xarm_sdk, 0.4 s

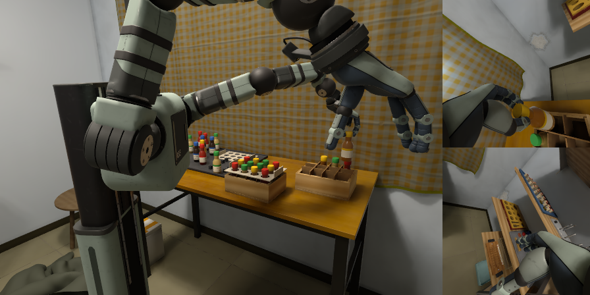R 470 -307 379, 0 0 -100, 100 0 0, 81, tips 13 -10 103, 18 89 104, 3 90 105, -11 90 102. L 689 351 241, 1 -1 -100, -97 -25 -1, 20, tips 13 -23 104, 20 -56 105, 5 -56 105, -9 -35 47. Base. Camera 310 -656 472, -11 96 -27, 99 10 -4
right.set_servo_cartesian([470.3, -306.7, 379.0, -179.9, 0.0, 89.9])
right.set_gripper_position(850)
right.move_thumb(12.5, -10.3, 103.3)
right.move_index(17.8, 89.0, 104.3)
right.move_middle(3.3, 89.6, 105.3)
right.move_ring(-10.5, 89.9, 102.2)
left.set_servo_cartesian([689.0, 350.8, 240.5, -179.5, -0.5, -75.6])
left.set_gripper_position(212)
left.move_thumb(12.8, -23.0, 104.3)
left.move_index(20.0, -55.9, 105.3)
left.move_middle(4.9, -55.5, 105.2)
left.move_ring(-8.6, -35.4, 47.4)
base.move(0.0, 0.0, 0.0)

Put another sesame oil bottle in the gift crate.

right.set_servo_cartesian([470.1, -306.9, 379.0, -179.9, 0.0, 89.9])
left.set_servo_cartesian([686.1, 351.2, 227.0, -179.8, -0.9, -75.5])
left.set_gripper_position(57)
left.move_thumb(13.7, -35.5, 101.0)
left.move_index(18.9, -49.0, 103.7)
left.move_middle(4.9, -49.6, 103.1)
left.move_ring(-8.6, -35.4, 47.3)
base.move(-0.1, 0.0, 0.0)
